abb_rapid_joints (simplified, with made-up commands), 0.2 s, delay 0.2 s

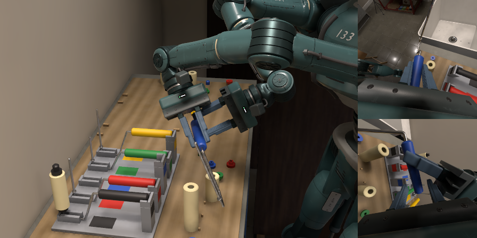R joints 106 -7 -113 109 -141 94 34, 458 87 240, 90 2 -43, 43 0 90, 48. L joints 111 4 -126 70 -67 110 136, 473 152 236, -28 62 -74, 94 1 -34, 23. Torso joints 478. Base. Camera 589 1097 807, -6 -88 -48, -100 8 -2
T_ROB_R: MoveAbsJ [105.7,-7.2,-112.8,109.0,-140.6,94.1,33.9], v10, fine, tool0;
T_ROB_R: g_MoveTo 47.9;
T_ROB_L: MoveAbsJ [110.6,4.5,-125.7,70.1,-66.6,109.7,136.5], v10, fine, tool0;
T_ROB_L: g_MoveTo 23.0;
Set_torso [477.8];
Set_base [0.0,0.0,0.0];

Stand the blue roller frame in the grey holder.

T_ROB_R: MoveAbsJ [109.2,-4.6,-110.7,116.4,-135.3,97.6,41.5], v150, fine, tool0;
T_ROB_L: MoveAbsJ [112.3,4.4,-125.0,69.7,-66.1,111.3,135.3], v100, fine, tool0;
T_ROB_L: g_MoveTo 0.0;
Set_torso [478.7];
